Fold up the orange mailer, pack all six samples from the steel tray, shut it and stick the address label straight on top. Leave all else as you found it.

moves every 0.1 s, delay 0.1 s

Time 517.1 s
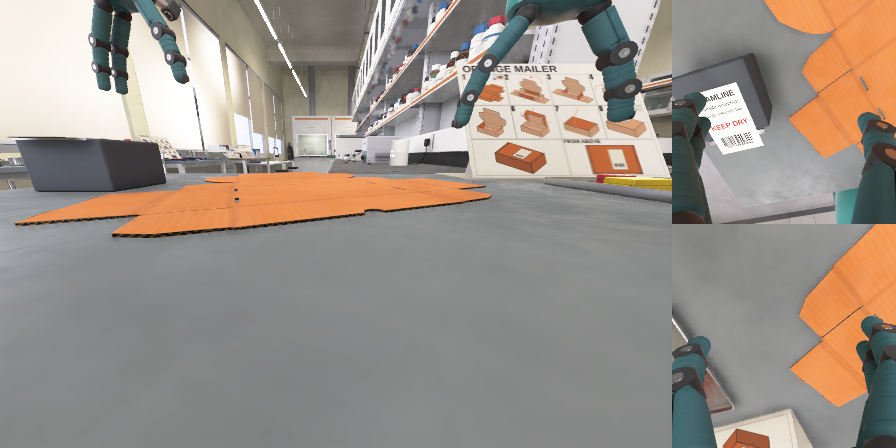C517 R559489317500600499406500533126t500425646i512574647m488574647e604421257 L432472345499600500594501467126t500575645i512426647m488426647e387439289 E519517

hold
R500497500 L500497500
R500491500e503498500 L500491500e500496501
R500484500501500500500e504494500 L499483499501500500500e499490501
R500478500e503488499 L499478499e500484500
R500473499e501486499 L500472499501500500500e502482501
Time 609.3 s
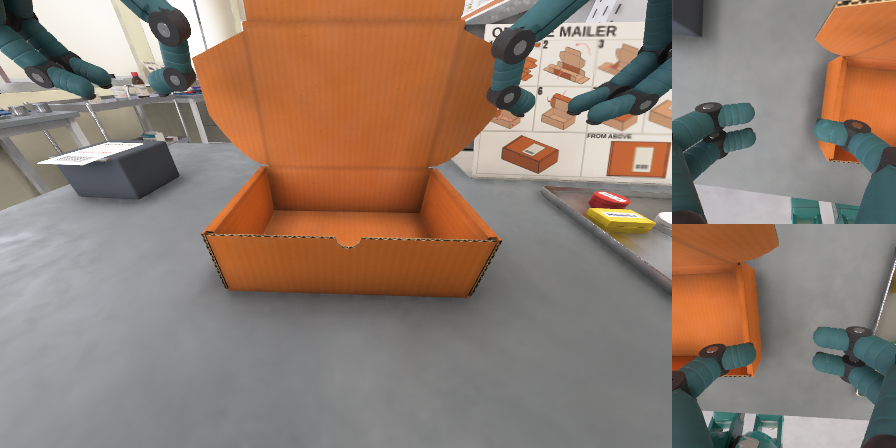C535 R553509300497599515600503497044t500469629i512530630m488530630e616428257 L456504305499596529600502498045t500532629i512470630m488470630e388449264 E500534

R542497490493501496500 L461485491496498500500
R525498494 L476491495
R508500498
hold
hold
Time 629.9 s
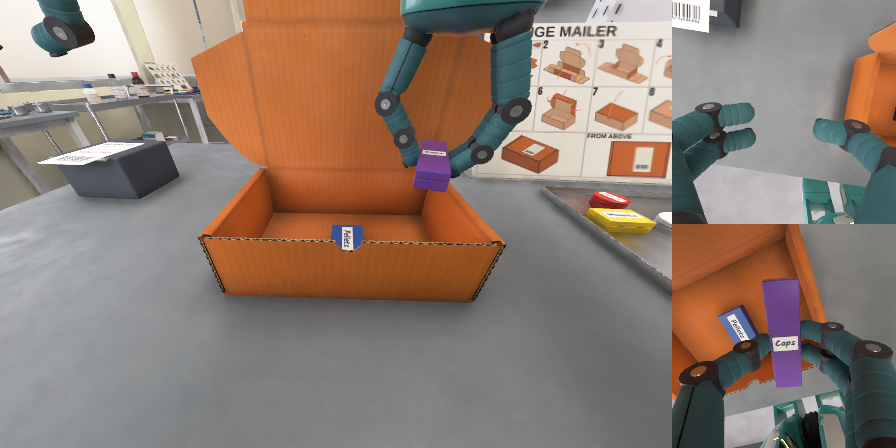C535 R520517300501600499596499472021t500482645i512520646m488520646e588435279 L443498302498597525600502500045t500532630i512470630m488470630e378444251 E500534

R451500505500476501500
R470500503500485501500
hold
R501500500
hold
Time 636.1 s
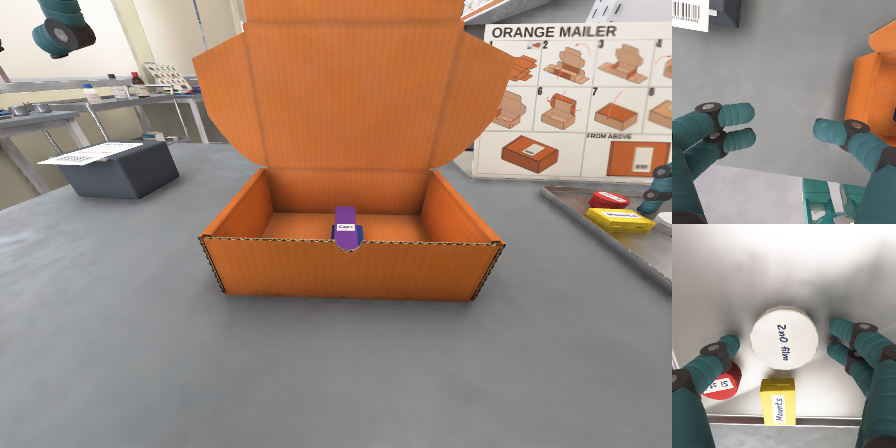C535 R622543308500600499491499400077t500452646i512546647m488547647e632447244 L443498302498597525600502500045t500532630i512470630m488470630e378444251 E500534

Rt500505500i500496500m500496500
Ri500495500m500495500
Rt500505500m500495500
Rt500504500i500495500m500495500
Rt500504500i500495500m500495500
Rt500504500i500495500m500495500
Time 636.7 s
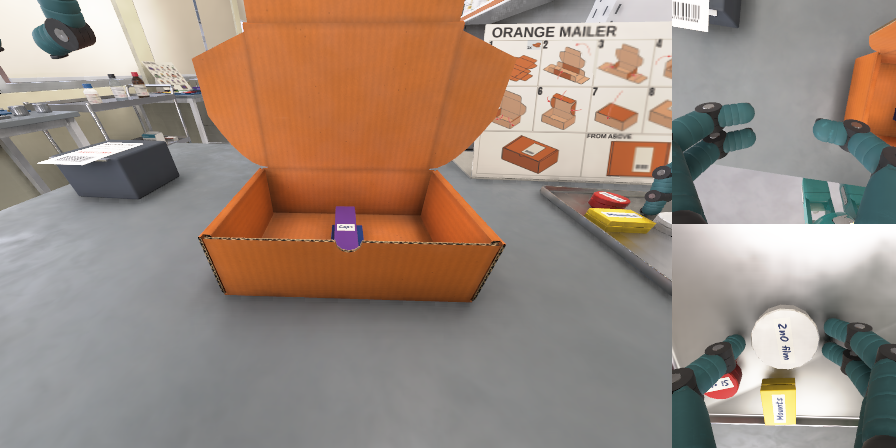C535 R622543309500600499491499400065t500458646i512541647m488540647e632447244 L443498302498597525600502500045t500532630i512470630m488470630e378444251 E500534

Rt500505500i500495500m500495500
Rt500505500i500495500m500495500
Rt500505500i500495500m500495500
Rt500505500i500495500m500495500
Rt500500499i500500499m500495500
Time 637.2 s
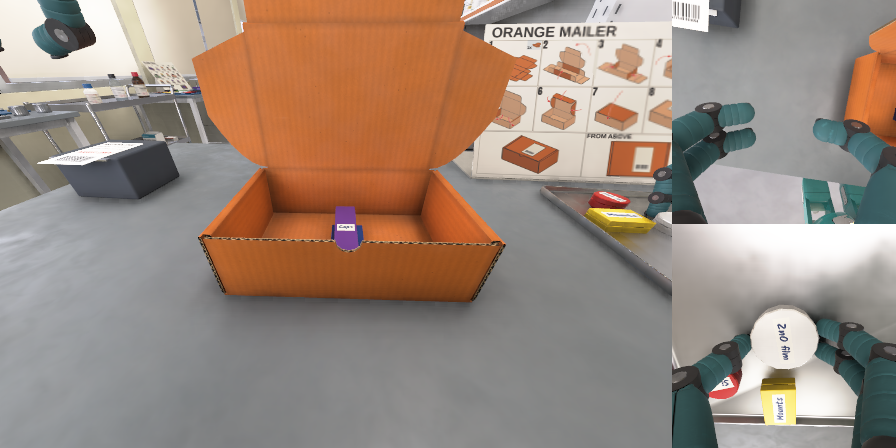C535 R622543309500600499491499400054t500464646i512535647m488534647e632447244 L443498302498597525600502500045t500532630i512470630m488470630e378444251 E500534

Rt500503499i500497499m500498499
Rt500509498i500494499m500495499
Rt500515497i500490498m500492498
Rt500515497i500490498m500491498
Ri500489498m500490498
hold
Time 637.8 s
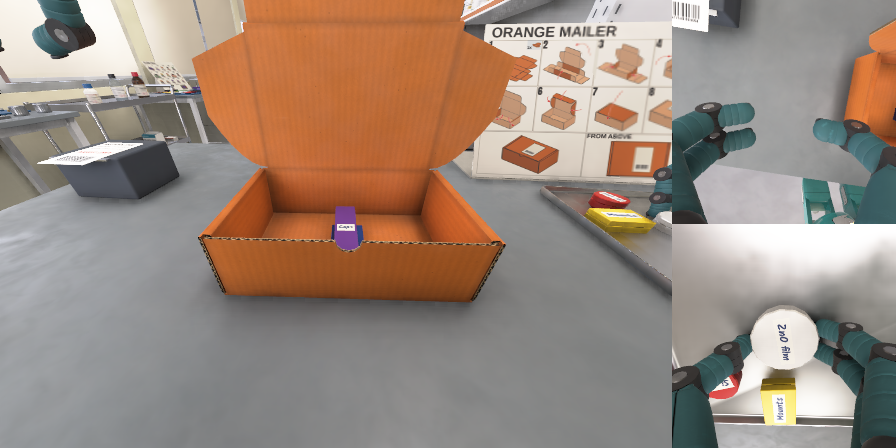C535 R622543309500600499491499400050t500466645i512534646m488532646e632447244 L443498302498597525600502500045t500532630i512470630m488470630e378444251 E500534

hold
R500478500
R500456500
R499448499e502482486
R494452497e501484488
R479464494e501488491
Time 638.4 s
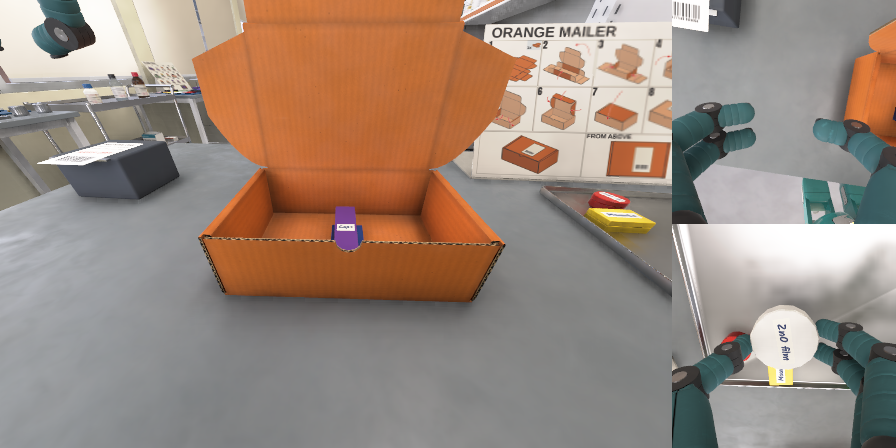C535 R621522308500600500492500400050t500466645i512534646m488532646e633440238 L443498302498597525600502500045t500532630i512470630m488470630e378444251 E500534

R464478490
R456490488
R453497486
R451500486500499500500
R450500486
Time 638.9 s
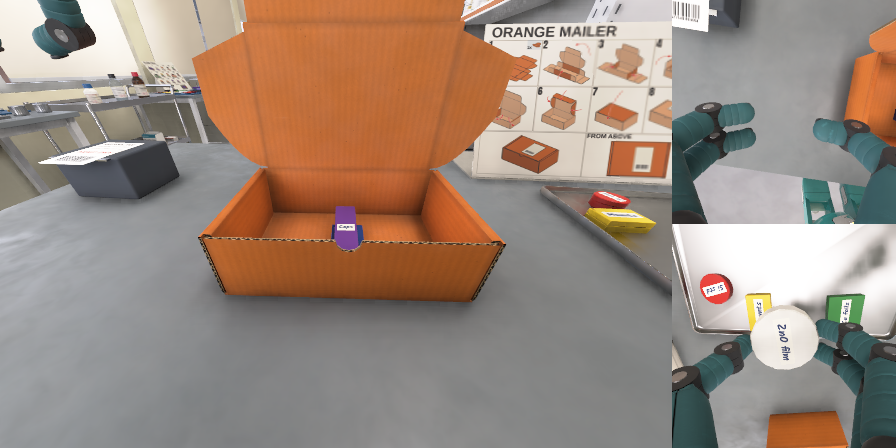C535 R598516301501600499492500400050t500466645i512534646m488532646e632438238 L443498302498597525600502500045t500532630i512470630m488470630e378444251 E500534

R451501486e491494515
R452501487e488492518
R451500489e486492521
R450500491500499501500e482493525
R449500496
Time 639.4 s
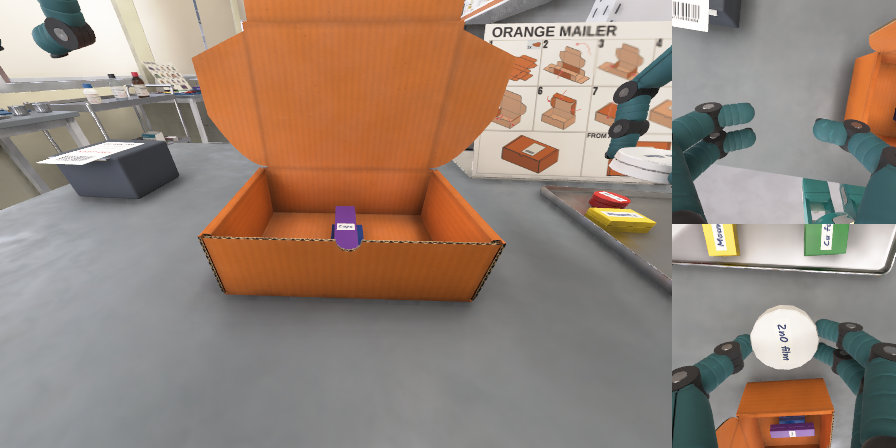C535 R570516295501600499493499400050t500466645i512534646m488532646e625434250 L443498302498597525600502500045t500532630i512470630m488470630e378444251 E500534

R449500501
R449501503
R450500505
R449500505500499500500e462495530
R449500504e458495528
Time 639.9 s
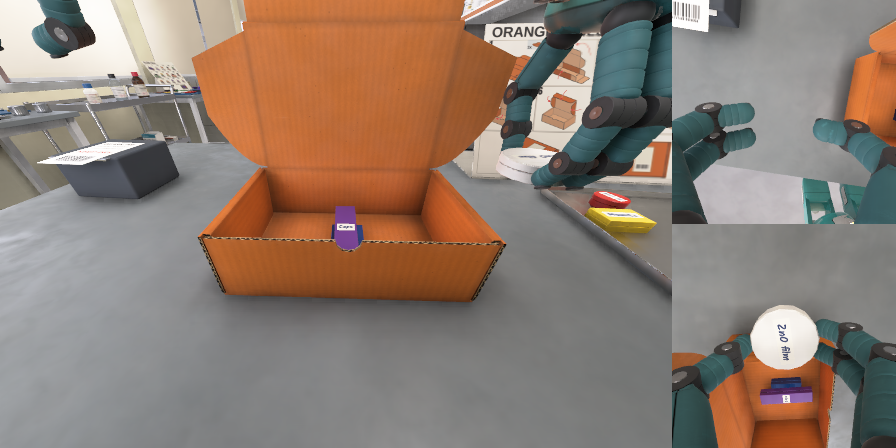C535 R542517296501600499494499400050t500466645i512534646m488532646e606432268 L443498302498597525600502500045t500532630i512470630m488470630e378444251 E500534

R449500505e458498525
R449500505e458501522
R450500505500499501500e457501519
R449500505
R449500505
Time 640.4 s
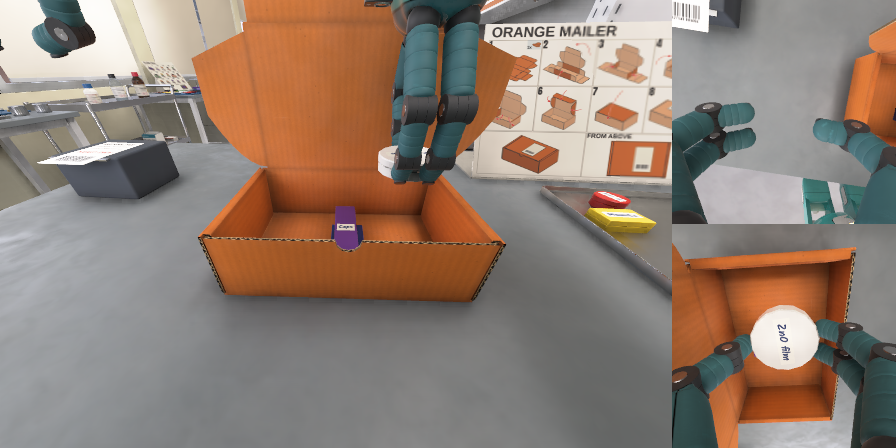C535 R514517299501600498495499400050t500466645i512534646m488532646e581432280 L443498303498597525600502500045t500532630i512470630m488470630e378444251 E500534

R449499504
R450501504
R454501504
R471500503
hold
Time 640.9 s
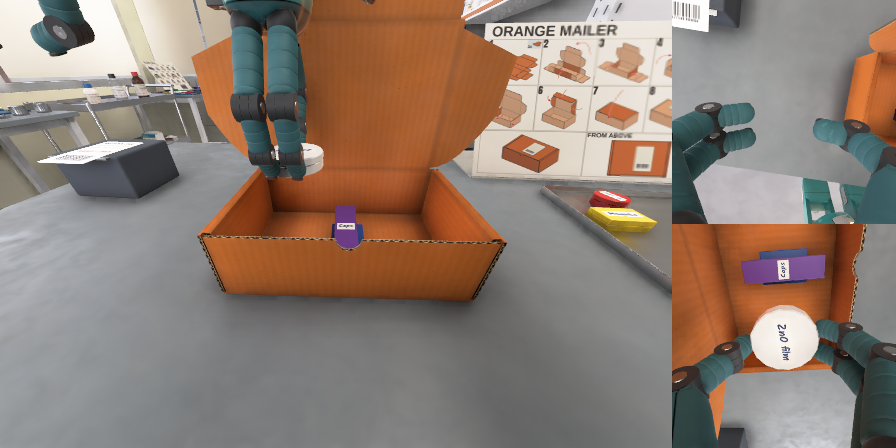C535 R490517301501600499495499400050t500466645i512534646m488532646e559435284 L443498303498597525600502500045t500532630i512470630m488470630e378444251 E500534

hold
hold
R500500500
hold
R500512499
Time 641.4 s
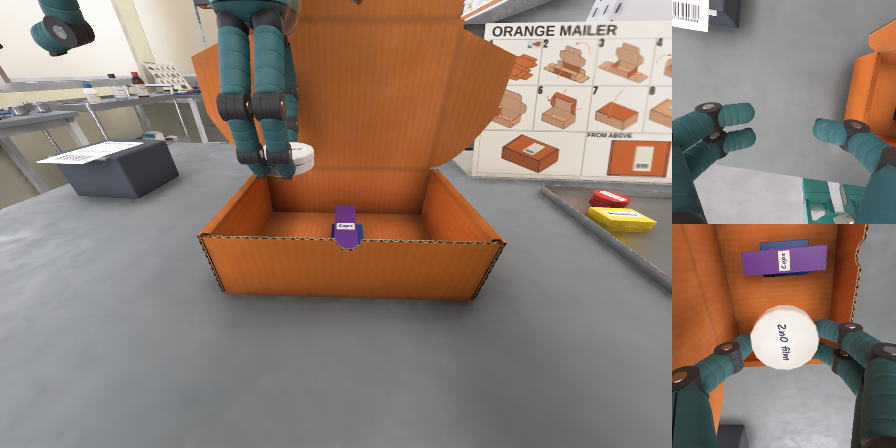C535 R490517302501600499495499400050t500466645i512534646m488532646e559435284 L443498303498597525600502500045t500532630i512470630m488470630e378444251 E500534

R501533498
R502548497
R502552497
R501543498
R501527499
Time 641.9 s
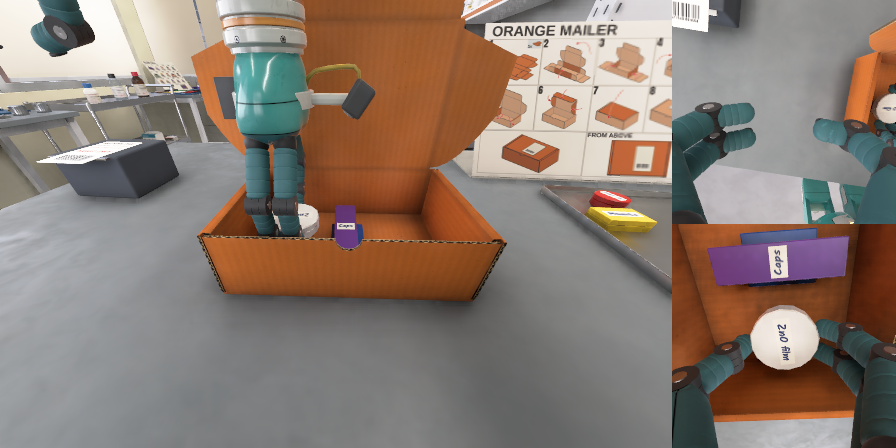C535 R491539300501600499495499400050t500466645i512534646m488532646e557448287 L443498303498597525600502500045t500532630i512470630m488470630e378444251 E500534

R500513500t500507499i500494499m500495499e497504500
R500505500t500499500i500499500m500499500
Rt500499500i500502500m500502500
Rt500498500i500503500m500503500
Rt500497500i500504500m500504500
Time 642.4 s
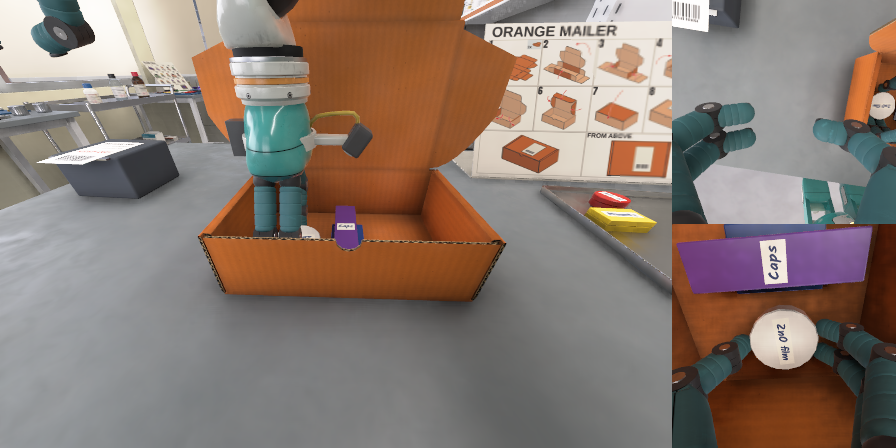C535 R491543300501600499495499400055t500463645i512536646m488534646e556449287 L443498303498597525600502500045t500532630i512470630m488470630e378444251 E500534

Rt500492500i500508500m500509500
Rt500494500i500506500
Rt500496500
Rm500502500
hold
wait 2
